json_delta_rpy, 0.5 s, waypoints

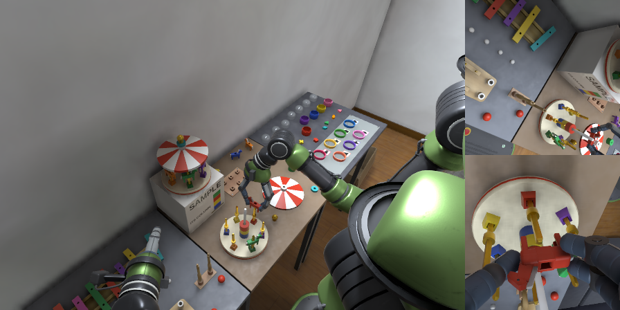R 463 -37 131, -23 32 -92, -96 -23 16, 34, tips 0 -25 145, 12 23 146, -12 28 147. L 437 368 337, 52 -27 -81, 44 -73 52, 126, tips 0 75 145, 12 -74 147, -12 -74 147. Base. Camera 123 457 934, 48 -53 -70, -75 -67 0

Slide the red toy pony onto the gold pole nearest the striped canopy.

{"right": {"position": {"x": 0.2, "y": 0.1, "z": -34.1}, "rotation": {"roll": -0.2, "pitch": -0.1, "yaw": 0.1}, "grip": 0.14, "thumb": {"thumb_x": 0.0, "thumb_y": 5.7, "thumb_z": -1.2}, "index": {"index_x": 0.0, "index_y": -1.3, "index_z": 0.0}, "middle": {"middle_x": 0.0, "middle_y": -7.6, "middle_z": -1.9}}, "left": {"position": {"x": -0.1, "y": -0.1, "z": 0.1}}}
